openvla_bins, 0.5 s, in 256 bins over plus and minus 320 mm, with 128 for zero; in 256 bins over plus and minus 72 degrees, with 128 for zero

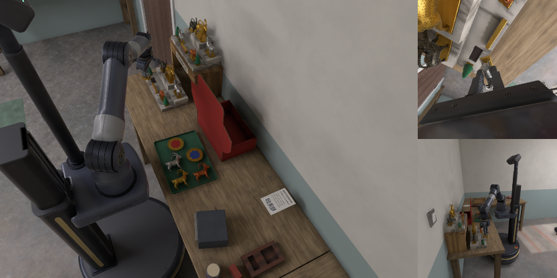R -334 -350 1587, -14 48 87, -28 82 -50, 20. Base. Camera 1147, 2 -61 -79

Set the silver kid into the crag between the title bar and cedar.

136 124 134 130 163 174 0 128 128 128
